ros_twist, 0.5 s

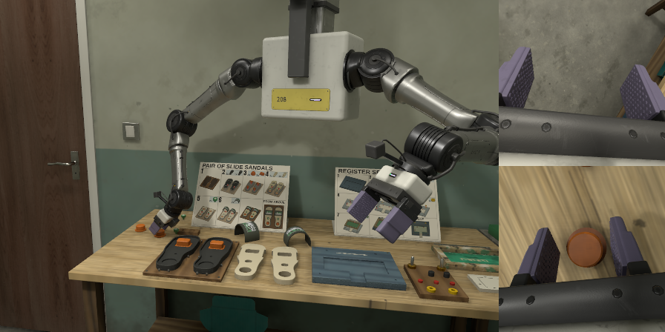R 195 -565 36, 10 -64 -76, -99 -16 0, 55. L 565 375 355, 45 -45 -77, -71 -71 0, 94. Base. Camera 1224 532 576, -83 -53 -19, -54 84 1

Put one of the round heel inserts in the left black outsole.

right_twist: {linear: {x: 0.000, y: -0.001, z: -0.001}, angular: {x: 0.00, y: 0.00, z: 0.00}}
right_gripper: {position: 0.028}
left_twist: {linear: {x: 0.000, y: 0.000, z: 0.000}, angular: {x: 0.00, y: 0.00, z: 0.00}}
left_gripper: {position: 0.094}
cmd_vel: {linear: {x: 0.000, y: 0.000}, angular: {z: 0.000}}
